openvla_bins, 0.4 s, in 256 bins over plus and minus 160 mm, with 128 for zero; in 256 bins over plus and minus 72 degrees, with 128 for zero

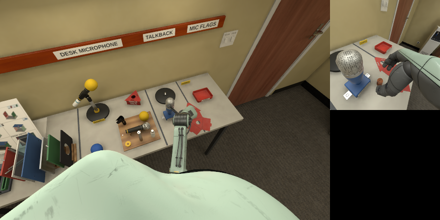R 111 33 973, -24 25 94, 80 -49 34, 67, tips 19 13 148, 31 99 150, 8 99 150, -13 49 80. Base. Head 46 55. Camera 915, 0 -57 -82

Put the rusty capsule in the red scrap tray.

128 140 144 131 125 126 148 128 128 128 128 128 128 128 128 128 128 128 128 128 128 128 128 128
